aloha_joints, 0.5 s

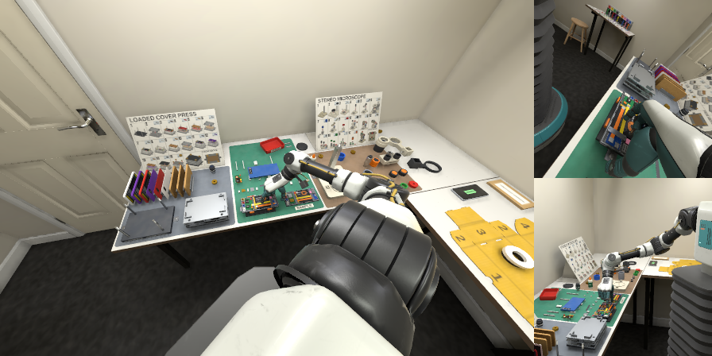R joints -9 57 92 97 -64 -65, 339 -410 826, -4 12 -99, 56 82 8, 53, tips 15 0 124, 15 93 125, 7 43 75, -10 40 66, -22 39 60. Torso joints 405. Base. Head -47 49. Camera 46 -61 1504, 45 -48 -76, -73 -69 0
[-0.166, 0.998, 1.599, 1.695, -1.124, -1.138, 0.55, 0.015, 0.000, 0.124, 0.015, 0.093, 0.125, 0.007, 0.043, 0.075, -0.010, 0.040, 0.066, -0.022, 0.039, 0.060, 0.405, 0.000, 0.000, 0.000, -0.812, 0.850]

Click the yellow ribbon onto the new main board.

[-0.192, 1.035, 1.668, 1.660, -1.107, -1.056, 0.52, 0.015, 0.000, 0.125, 0.014, 0.089, 0.126, 0.007, 0.043, 0.074, -0.010, 0.040, 0.066, -0.021, 0.039, 0.060, 0.405, 0.000, 0.000, 0.000, -0.811, 0.850]
